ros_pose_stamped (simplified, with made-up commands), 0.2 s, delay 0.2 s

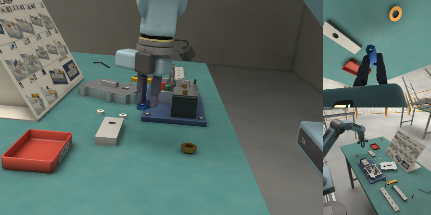R 600 233 110, 0 1 -100, -87 49 0, 17. Base. Camera 571 902 317, 1 -95 -31, -100 -4 8
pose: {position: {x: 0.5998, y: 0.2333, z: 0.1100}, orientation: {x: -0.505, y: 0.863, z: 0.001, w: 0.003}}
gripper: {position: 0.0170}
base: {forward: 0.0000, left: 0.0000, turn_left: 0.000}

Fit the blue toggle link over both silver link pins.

pose: {position: {x: 0.5859, y: 0.1251, z: 0.1213}, orientation: {x: -0.277, y: 0.961, z: 0.000, w: 0.001}}
gripper: {position: 0.0075}
base: {forward: 0.0000, left: 0.0002, turn_left: 0.000}
